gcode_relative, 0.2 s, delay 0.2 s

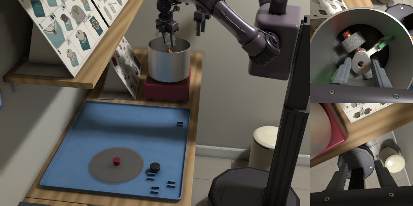R 424 -172 285, 0 0 -100, -15 -99 0, 52. L 536 14 281, -10 -18 -98, -90 44 1, 38. Base. Camera 12 1691 1008, 29 -80 -52, -94 -34 1

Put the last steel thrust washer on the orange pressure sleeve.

T2 G91 G1 X0.2 Y0.6 Z-1.3 A0.0 B0.0 C0.0 S29.0
